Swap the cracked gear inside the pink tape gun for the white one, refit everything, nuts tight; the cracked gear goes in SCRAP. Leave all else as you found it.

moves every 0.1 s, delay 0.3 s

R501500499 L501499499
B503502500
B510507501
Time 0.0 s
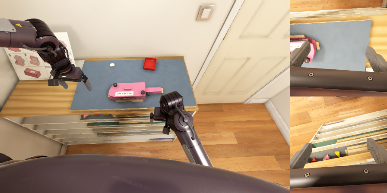C557 R524657309500600500400500510110e558624228 L418631344500600500401500510110e394517287

B519514502
B528521503
B536526503
B542531504
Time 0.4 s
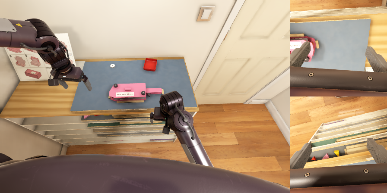C557 R523657311500600500400500510110e557624231 L418630346500600500401500510110e393517290

R499499500 B545533505
B545534505
B544533504
B542531504
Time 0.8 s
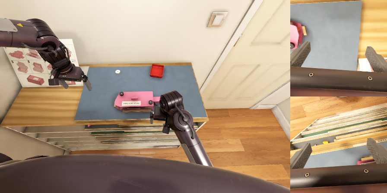C557 R523657310500600500401500510110e558624228 L418631345500600500401500510110e395517288

B537527504
B530522503
L502498497 B522516502
B514510501
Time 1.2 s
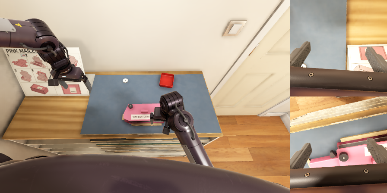C557 R524657309500600500400500510110e560624225 L418631344500600500401500510110e396517285

hold
hold
hold
hold
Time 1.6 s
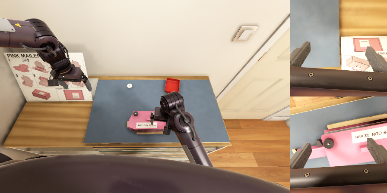C557 R524657308500600500401500510110e560623226 L419631343500600500401500510110e395516285

hold
hold
hold
hold
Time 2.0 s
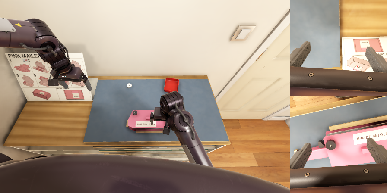C557 R523657310500600500401500510110e558624229 L418630345500600500401500510110e394517288

hold
hold
hold
L499499500
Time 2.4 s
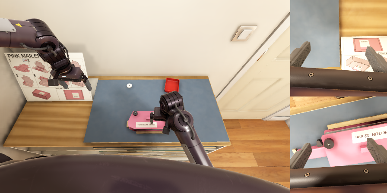C557 R524657309500600500400500510110e559624228 L418631344500600500401500510110e395517287

L497498500
L495496499
L492494498501500500500
L489493498502500501500
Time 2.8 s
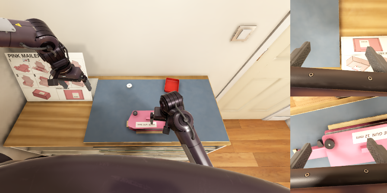C557 R524657309500600500401500510110e558624228 L417631344500600500401500510110e394517287

L487492497502500501500
L485492497
L482491497501500500500e495496491
L481491497502500500500e494496488
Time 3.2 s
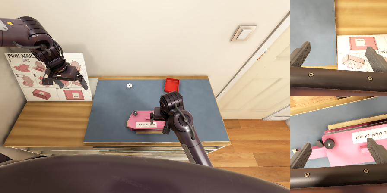C557 R524657309500600500401500510110e558624228 L413629344499600502401499510110e393516285

L480490495502500500500e492498486
L479490493502500499500e491499484
L480491492502501499500
L480493490502501499500
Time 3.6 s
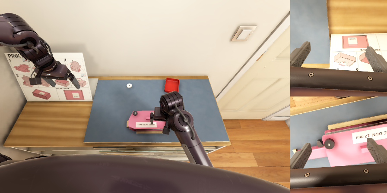C557 R524657309500600500400500510110e558623228 L405625343500600504401499510110e389515279

L481494490502501498500
L483495489502502497500
L486497487502503497500
L489500486502503496500
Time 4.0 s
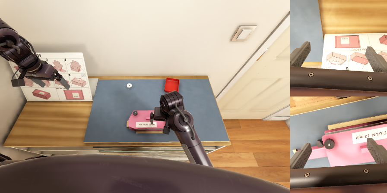C557 R524657310500600500400500510110e558624228 L395621340503600507401502512110e383515269

L493502487502504495500e488514481
L497504487502505494500e487518481
L501506488502506494500e489518484
L507508489503507493500e490520485
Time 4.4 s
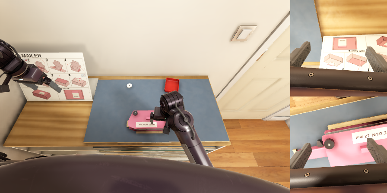C557 R524657310500600500400500510110e558624228 L389621335510599510402508517110e378520259

L513510490503509492500e491523488
L518510492503510492500e492525491
L522510494504511492500e493527493
L528510497505513492500e494528496
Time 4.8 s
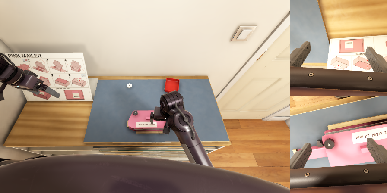C557 R524657310500600500400500510110e559624229 L392626331523597512406518528110e374528252

L533510499505515491500e496529502
L537508501505516491500e497529506
L541506503506517492500e499529510
L544503503507519493500
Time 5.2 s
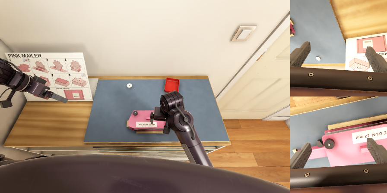C557 R524657310500600500401500510110e559624229 L404630330537592513417527548110e371540250

L546501504508520493500
L547498504508521493500e504523519
L547495504508522494500e506517522
L546492505509523495500e508513525
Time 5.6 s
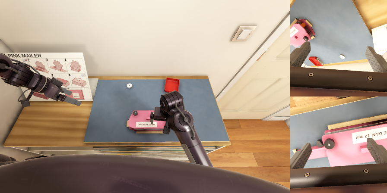C557 R524657310500600500401500510110e559624228 L420633331550586510434530569110e371548253

L545491503510524497500e509510527
L543490502510524498500e510504529
L539488501511524498500e511502527
L536486500511524499500e512499528
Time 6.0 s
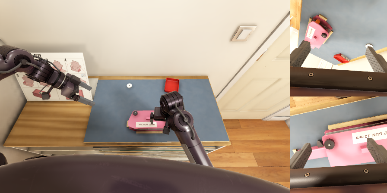C557 R524657310500600500401500510110e559624228 L440631334559581502464524590110e373556262

L532488499510524501500e514494528
L527487499511523502500e513490528
L523487499511523503500e514485524
L518488499510522504500e515481523
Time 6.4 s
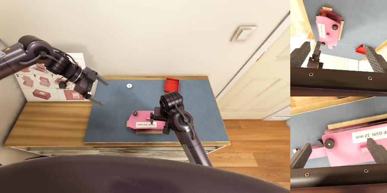C557 R524657310500600500401500510110e558623228 L456626334559580492501509600110e378557274

L514488499510521506500e515480522
L510488500510520506500e514479519
L506488501509519507500e514476517
L502489502509518507500e514477514
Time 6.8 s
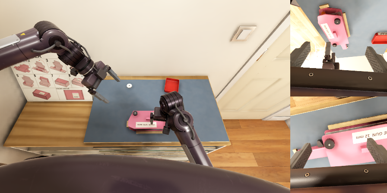C557 R524657309500600500401500510110e558624228 L466620335549586486539493592110e385548287

L499489502508517508500e514477512
L496488503508516508500e514474509
L494488504507514508500e512474506
L492488504507513508500e513476505
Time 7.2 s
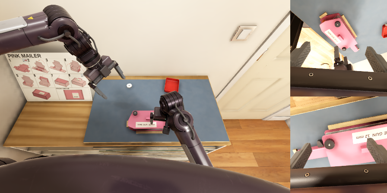C557 R523657309500600500401500510110e558624228 L467616336537592486561487578110e389540291

L491488505506512508500e513477504
L490488505506510508500e512478502
L489488504505509508500e512479501
L489489504505508508500e511481500
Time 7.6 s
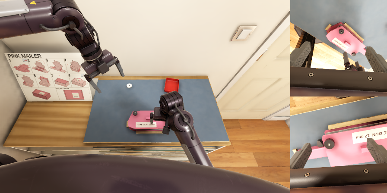C557 R523657309500600500401500510110e558624228 L463611338523597490578488561110e394530294

L490489504504507507500e510484500
L491489503503506506500e509485499
L492490503503505505500e508487499
L493492503503504505500e507489499
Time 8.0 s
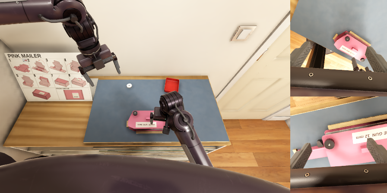C557 R523657309500600500401500510110e558624228 L458606341510599495587494549110e398520294

L493493502502503504500e506491499
L495494501502502503500e505493499
L497495500501501502500
hold
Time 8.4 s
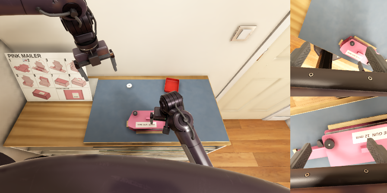C557 R523657309500600500400500510110e558624228 L454603343503600499590498543110e401514292

hold
hold
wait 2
L502499497
hold
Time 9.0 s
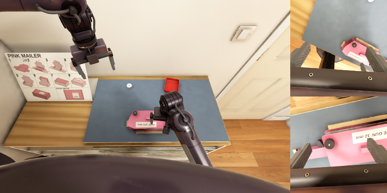C557 R523657309500600500401500510110e558624228 L453601343500600500591500541110e402512292

L501498498
hold
hold
R514499511505490492460 L508502495501521500460
R530497524511479483460 L516504492501542501460
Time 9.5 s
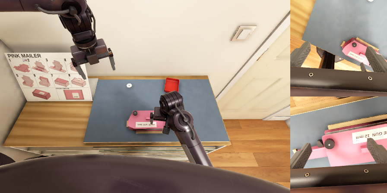C557 R523657309500600500401500510110e558624228 L453601343500600500591500541110e402512292

R546493535514471476460 L521505491501551501460e515490505
R556490540513466471500 L522505490500553500460e514492505
R560485541511466468500 L521504489500554500460e510500507
R559480538508468468460 L520505489500555500460e511501508
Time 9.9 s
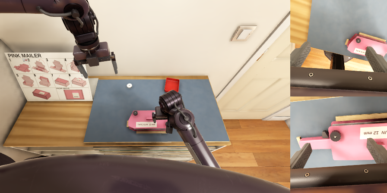C557 R532656317516598512402518490110e574621237 L457602341500600501600500501100e406510293

R556474536505470468460 L518505490500555500466e512500508
R552470534503471469466 L518505489500555500500e511503509
R537466532502473473500 L518505490500551500500
R521462531502475477500 L517505491500547500500
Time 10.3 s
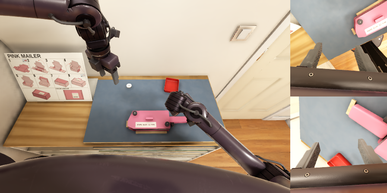C557 R554650333544581539432558456070e594611248 L464605337500600500576501435057e408509294

R503460524502475480500 L516504491500546500500
R486459513501474483500 L515504491500546500500
R477460503501473485500 L514504491500546500500e514499506
R475462495500474485500 L515504490500547500500e513501507
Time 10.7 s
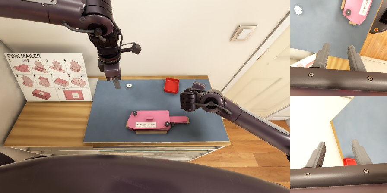C557 R571634349551556566490580440037e614583264 L473607333499600501499501400036e414508297

R476465491499476486500 L516505490499547500500
R476466497498478491500 L516504491499547500500
R474465505497480498500e503462503 L515504493500544500500
R463472504494484508500e497482507 L510502495500528500500
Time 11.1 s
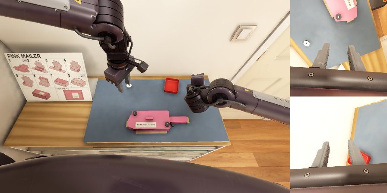C557 R563619350535546582528578444036e618567269 L480609330499600501440500420036e419507299

R452481496489488516500e491497515 L503501497500510500500
R451490485484494520500e484496522
R459496476480501519500e479489526 L497500499
R475501468476510516500e477477527
